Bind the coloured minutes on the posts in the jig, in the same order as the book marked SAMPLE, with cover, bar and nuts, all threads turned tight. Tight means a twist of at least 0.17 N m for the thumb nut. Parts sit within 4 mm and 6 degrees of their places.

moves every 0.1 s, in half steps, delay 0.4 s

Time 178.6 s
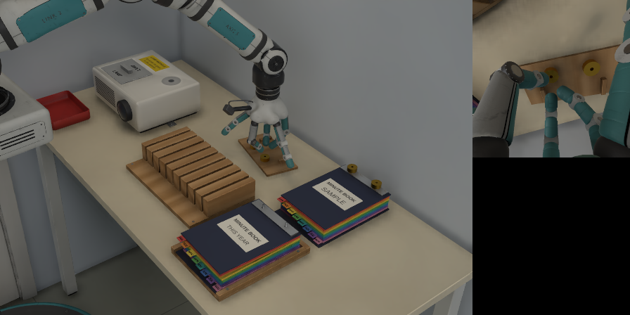C534 R522737612500600500567500574018t500482643i609464632m509513643r490513643l392465634e447612580

R498524498i504499496l496499496
R498524498m501501500
R498522500
R498522500
R498516498
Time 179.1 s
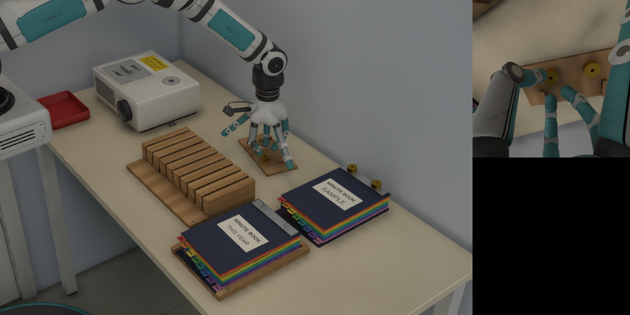C534 R522739612500600500567500574029t500477647i610464632m513518647r487518646l390464632e448614581

hold
hold
Rt500501500m499499500r501499500l497499497
Rt500504500m497496500r503496500
hold
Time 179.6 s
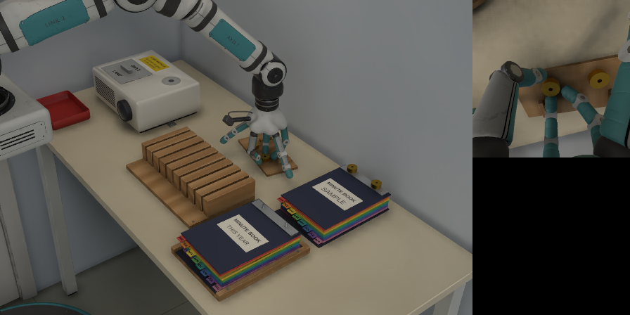C534 R522745612500600500567500574030t500477646i612464629m514519647r486519646l390465632e449618581

Rt500504500m497496500r503496500
Rt500503499m498497499r502498499
Rt500509495i496501503m495493495r505493495l500499500
Rt500515491i494502505m492489492r508489492l503501502
R498490500t500514492i494502505l506502505
R498478500t500515492i494502505m492489493r508490493l507502505
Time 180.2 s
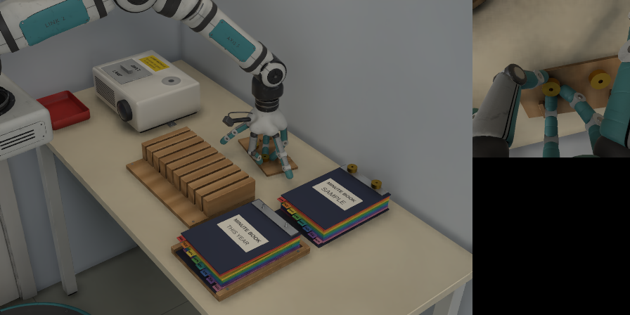C534 R522745612500600500567500574022t500481646i613464629m511515647r489515647l390465632e449618581

R500462500t500516491i494502505m491488492r509488492l506502505
R498452498i494502504m490488492l506502504
R500434492i494502504l506502504
R500426482500502500500i493502504
R503438452500504500500t500515491i493502504m491488492r509489492l505502503
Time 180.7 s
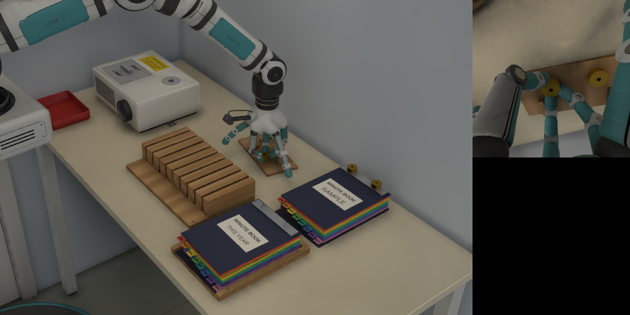C534 R522743612500600500567500574018t500483645i606466634m510513645r490514645l395466636e448616581

R505460422500506500500
R508480402500508500500t500514492i495502503m491489492r509489493l504501502
R510494396500508500500i496501503l504501502
R510500396500508500500i496501502r508490493
R508498396500508500500i496501502l503501501
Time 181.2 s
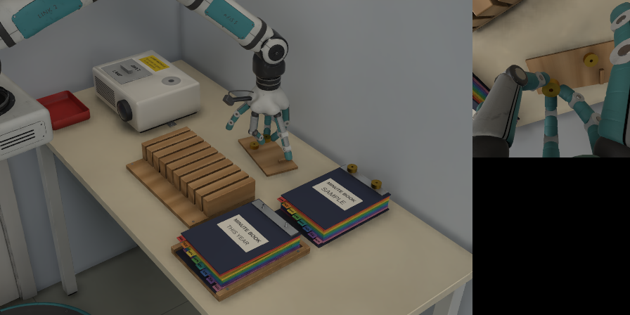C534 R523727607500600500568500573018t500483645i597469641m510514646r490514645l403468641e445605577

R508496396498506500500
R508498394498506500500t500513492m492490493l503501501
R508498396500508500500
R508498396500508500500
R508498396498508500500
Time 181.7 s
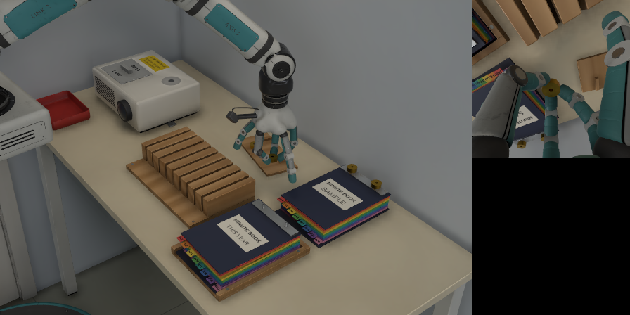C534 R525725580500600501573499568018t500483645i590471644m510514646r490514646l408470644e446600564

R508498396498508500500t500514492m491490492
R508498404500508500500
R506500414500506500500
R505508438498504500500
R501516462498504500500t500515491m491489492r509489492
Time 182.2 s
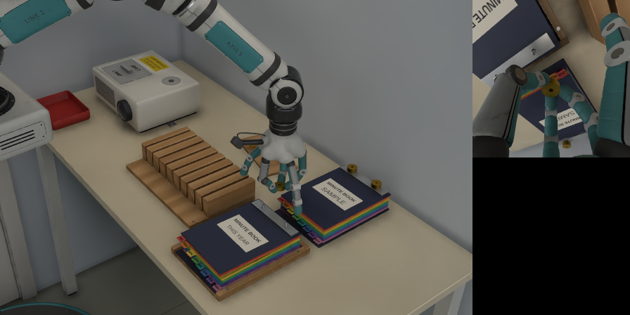C534 R528725552500600500578500563018t500483645i589471645m510514646r490514645l411471645e447600550

R498512484r510489492
hold
hold
hold
hold
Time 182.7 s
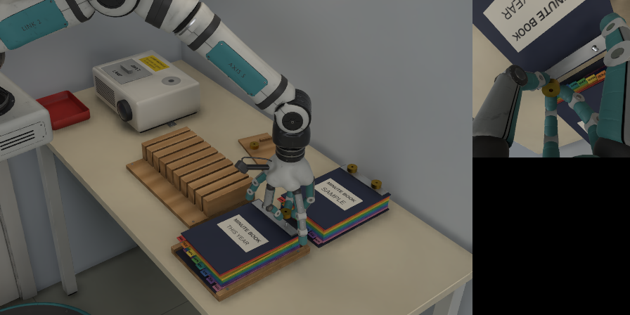C534 R530728532499600500581500558018t500483645i589471645m510514645r490514645l411471645e449603540

R500502502
R500506502
R498508502
R498508500500498498500
R498508500
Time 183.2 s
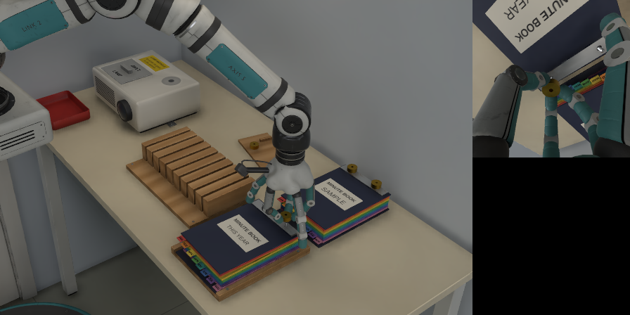C534 R530728531500600500581500558018t500483645i589471645m510514645r490514645l411471645e449604540

R496506500
R496506500
R496508500
hold
hold
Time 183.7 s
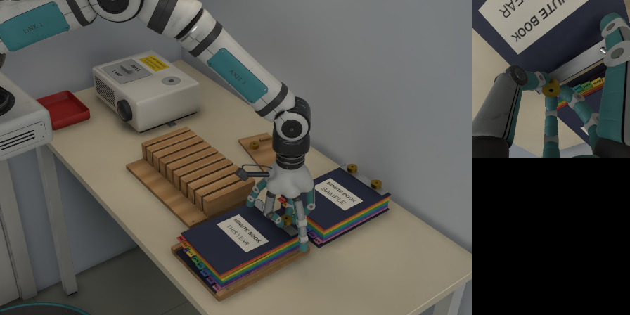C534 R530731532500600500581500559018t500483645i589471645m510514645r490514645l411471645e450605540

R498498500
hold
R496498500
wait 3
R496498500500544500500
R494498498502588502500
R494498498502606502500
R494498500500606500500t500514492m489488491r510487491
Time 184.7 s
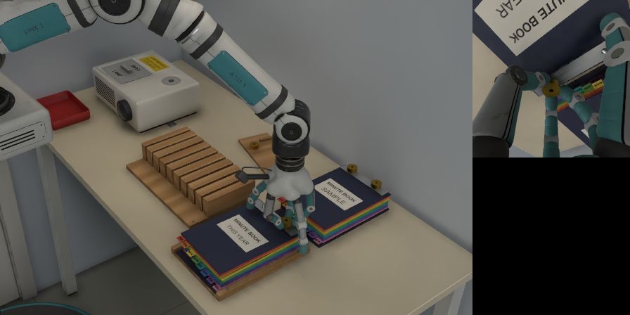C534 R530732532500600500581500559018t500484645i589471645m510514645r490514646l411471645e450606540

R496498500498606500500
R496498500500606502500
R496498500500606500500
R496498500500606500500
R496498500500606500500m488489491r508488492
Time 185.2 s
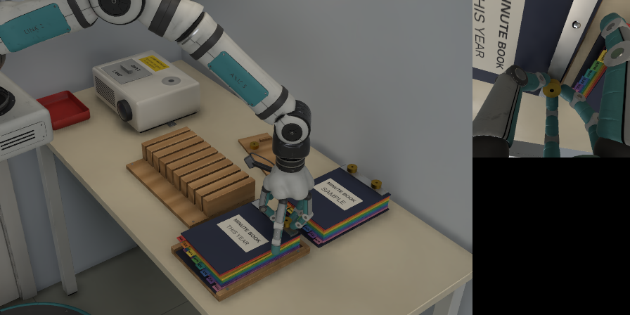C534 R530732531500600501600500502018t500484645i589471645m511514646r491515646l411471645e450606540

R496498500500606500500
R496498500500606500500
R496498500500606500500
R496498498500606500500
R496498498500606500500
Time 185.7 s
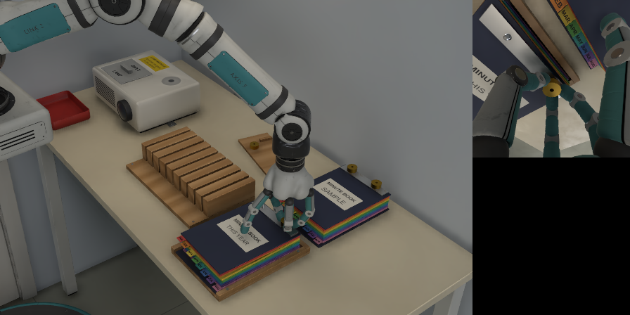C534 R530732532500600500549500413018t500484645i589471645m511514646r491514645l411471645e450606540

R496498498500590500500t500514492m488490492r507488492
R496498500500550500500
Rt500509495m493494496r505493496
Rt500502499m499499499r502499499
Rt500499500m501500500r500501500
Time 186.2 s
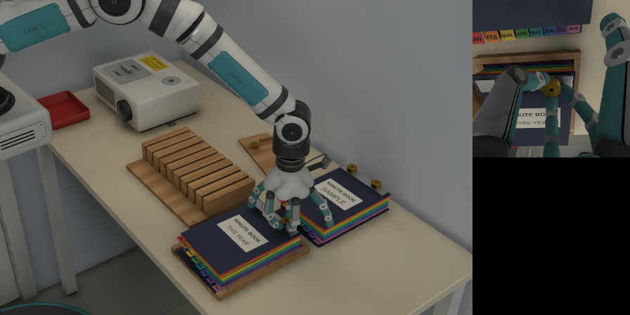C534 R530732532500600500455500411018t500483645i589471645m511513645r491514645l411471645e450606540

Rm501501500r500501500
Rr500501500
Rt500500499m500501500r500501500
Rt500498500m501502500r499502500
Rt500498500
Rt500499500
Ri504499498r499502500l496499498
Rt500499500i512496493m501502500r498502500l486496492
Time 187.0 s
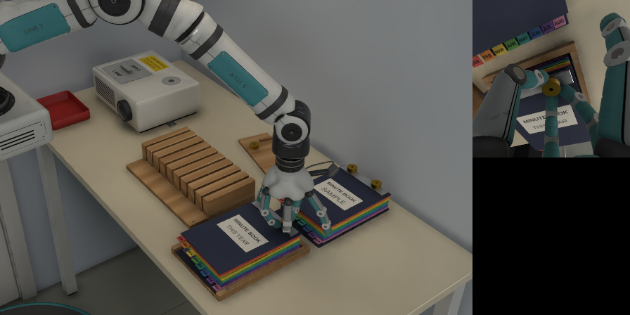C534 R530732532500600500437500423022t500480646i589471645m512515646r490515646l411471645e450606540

Rt500498501i513496492m501502501r498502501l484495491
Ri513496492l485495490
Ri510497493r499501501l489496492
Ri508497494m500501500l492497493
R498494500i508497494
R496486500l497499497
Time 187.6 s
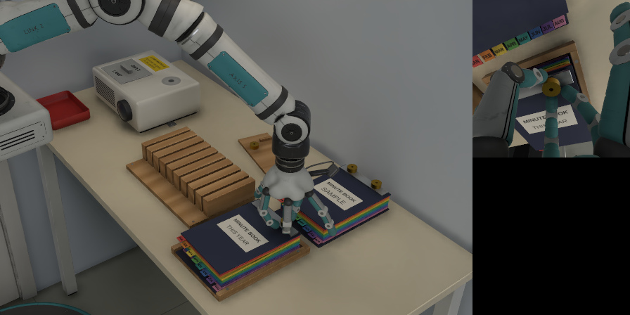C534 R530732532500600500437500423028t500478646i600468639m514518646r487518646l398467638e450606540

R496478502
R496470506
R496468512500492500500
R496472522500468500500
R493476536500442500500
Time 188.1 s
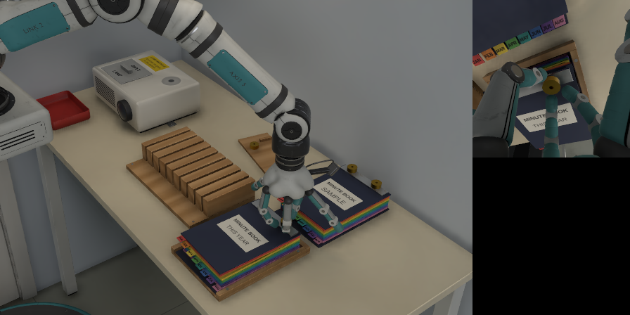C534 R530731532500600500437500423030t500477647i611464630m514519646r487519647l388464630e450606540

R489486554500420500500
R487494568500404500500
R489498576500400500500
R487498578500398500500
R487498576500398500500
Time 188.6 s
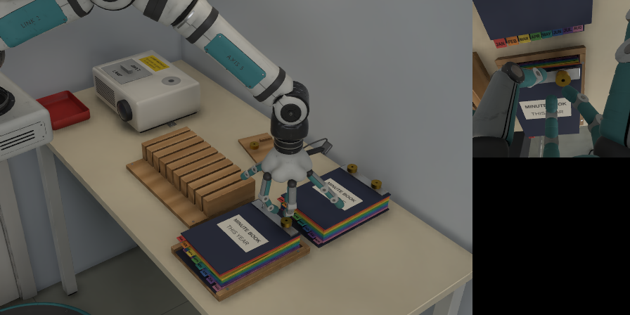C534 R529724538500600500463500407030t500477647i612463630m514519646r487519647l387463629e448601543

R485498576502398500500
R487498576502398500500
R487496576500400500500
R487496576500400500500
R487498578502398500500
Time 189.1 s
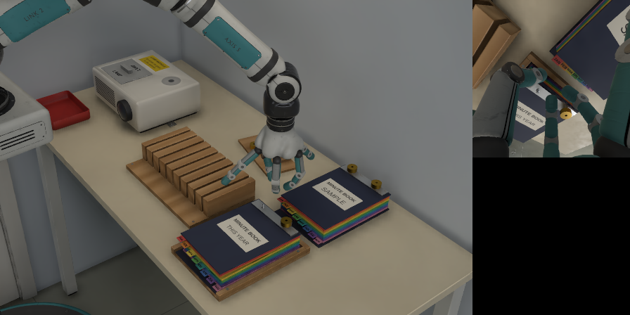C534 R526724556500600499546500411030t500477647i612463630m514519646r487519647l387463629e446598552

R487498576502398500500
R487498576500398500500
R487498576500398500500
R487498576500410500500
R487498576500434500500
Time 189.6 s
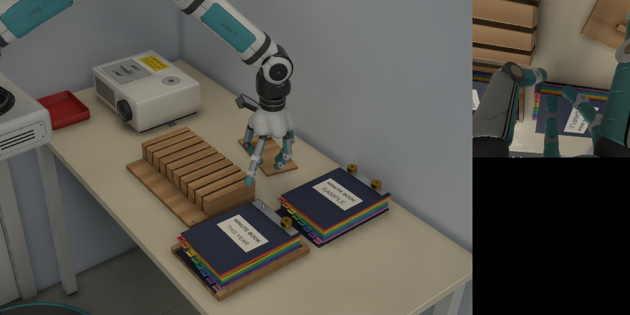C534 R523724579500600500600500495030t500477647i612463630m514519646r487519647l387463629e445597562

R487498576500458500500
R487498576502480500500
R487500574
R489502574
R489508570
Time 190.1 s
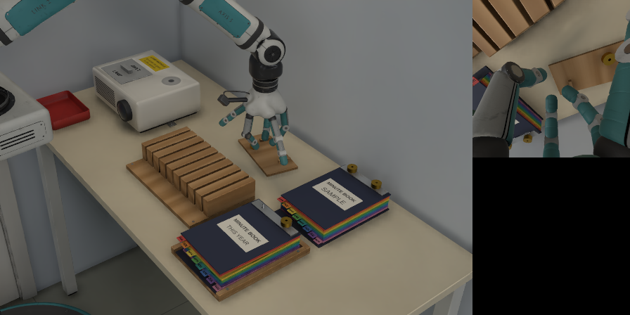C534 R520724600500600499574501567030t500477647i612463630m514519646r487519647l387463629e443599573

R489520558
R491530546
R493538532
R498538520
R498536508
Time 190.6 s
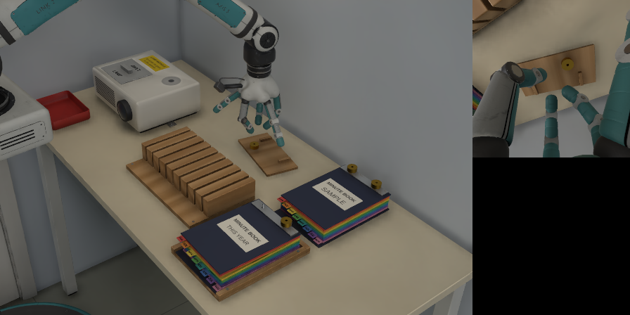C534 R517726620500600500571500571030t500477647i612463630m514519646r487519647l387463629e442603582

R498528500
R498514498
hold
hold
hold
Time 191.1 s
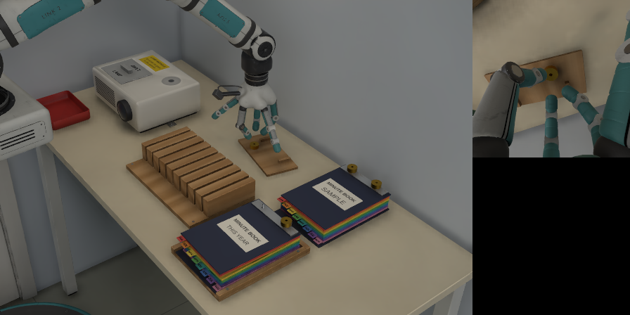C534 R516736627500600500571500571030t500477647i612463630m514519646r487519647l387463629e443611588

hold
R500498498
hold
R500498498
hold
R500498498
hold
R498502498
R498512498
R498520498
R500524498
